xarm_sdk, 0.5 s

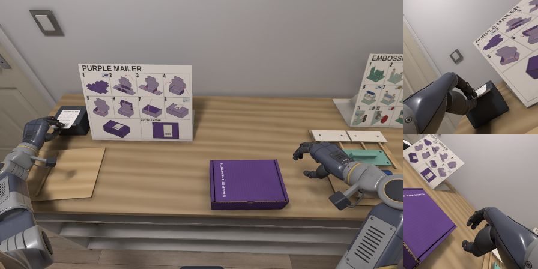R 416 -299 153, 32 12 -94, 88 32 35, 35, tips 15 22 125, 24 72 126, 6 72 125, -10 40 66, -21 39 59. L 627 553 85, 77 -1 -64, -64 1 -77, 0, tips 15 -40 124, 24 -53 126, 7 -54 125, -10 -41 57, -22 -42 51. Base. Head 0 50. Camera 108 0 657, 64 0 -77, 0 -100 0
right.set_servo_cartesian([416.3, -298.9, 153.2, 159.8, 0.1, 109.9])
right.set_gripper_position(306)
right.move_thumb(14.7, 22.3, 124.6)
right.move_index(24.2, 72.0, 125.6)
right.move_middle(6.4, 71.6, 125.5)
right.move_ring(-9.6, 40.1, 65.9)
right.move_little(-21.5, 38.9, 59.5)
left.set_servo_cartesian([626.6, 553.3, 84.8, -129.7, -0.1, -90.6])
left.set_gripper_position(0)
left.move_thumb(15.1, -39.9, 123.8)
left.move_index(23.6, -53.3, 126.4)
left.move_middle(6.8, -54.3, 124.8)
left.move_ring(-10.2, -41.4, 56.6)
left.move_little(-21.8, -41.6, 51.2)
base.move(0.0, 0.0, 0.0)
head.move(0.0, 49.9)

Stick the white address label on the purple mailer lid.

right.set_servo_cartesian([417.1, -298.1, 153.1, 159.8, 0.1, 109.9])
right.set_gripper_position(305)
right.move_thumb(14.8, 22.0, 124.7)
right.move_middle(6.4, 71.5, 125.2)
right.move_ring(-9.7, 40.1, 66.0)
right.move_little(-21.1, 38.9, 58.7)
left.set_servo_cartesian([635.1, 553.7, 107.5, -130.4, 0.0, -90.6])
left.move_thumb(16.0, -54.0, 118.4)
left.move_index(21.0, -42.0, 122.1)
left.move_middle(5.5, -47.0, 120.8)
left.move_ring(-10.2, -43.4, 55.6)
left.move_little(-21.5, -41.7, 50.6)
base.move(0.1, 0.1, 0.0)
